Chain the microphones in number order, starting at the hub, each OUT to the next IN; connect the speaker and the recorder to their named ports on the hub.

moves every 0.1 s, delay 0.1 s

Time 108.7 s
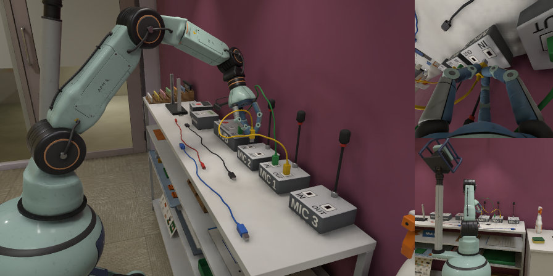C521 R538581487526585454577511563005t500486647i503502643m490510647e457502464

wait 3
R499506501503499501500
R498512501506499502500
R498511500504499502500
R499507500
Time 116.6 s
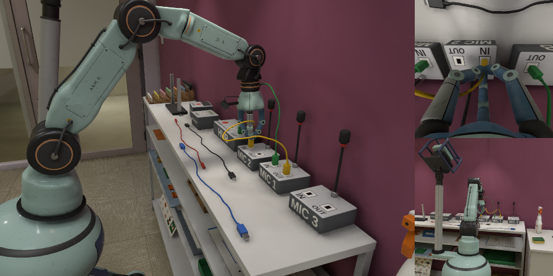C521 R538584484507600498520500598000t500493646i507504646m492503647e458498452

R501501501t500498497i497498496m504500495
R501500501t500486500i511507500m490508499
Rt500484501i513509501m487510500
R500498500t500486502i514510502m487510502
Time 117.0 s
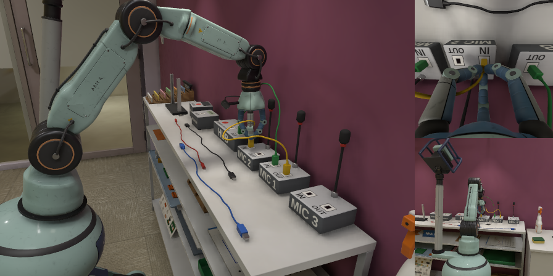C521 R539584485506600498520501598011t500485645i512506645m489506645e459498452

R499496500t500496500i506504501m494504501
R493490503t500501500i501500500m499500501
R485484507i498499500m501499500
R476475512
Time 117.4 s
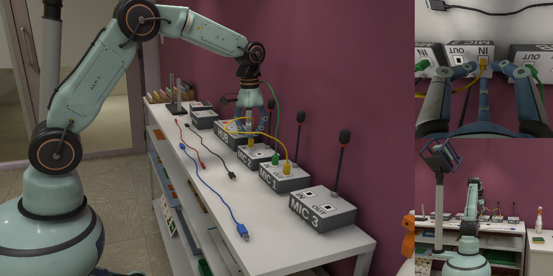C521 R536581486506600498520501598030t500477646i520512647m480512647e457497452

R472469511499499500500
R474470494494495498500
R479475473490493497500
R487483458488492496500
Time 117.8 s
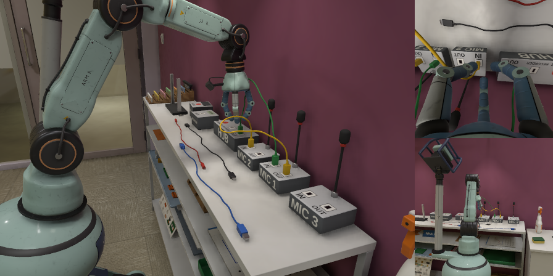C521 R526569486509599492516506599028t500478647i519511647m480511646e447491449

R493490452487492497500
R495494450487492497500
R495496449487491497500
R495497448486492498500
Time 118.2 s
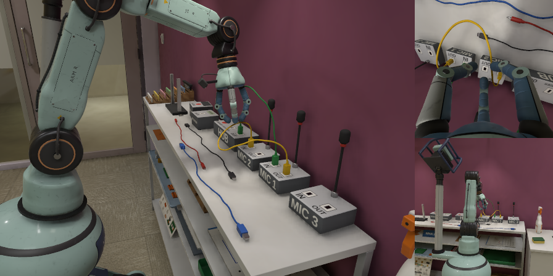C521 R522564464516596476505523597028t500478647i519511647m480511646e437485443

R496499449486492498500
R496500449486492498500
R496500449486493499500
R496501448486493499500
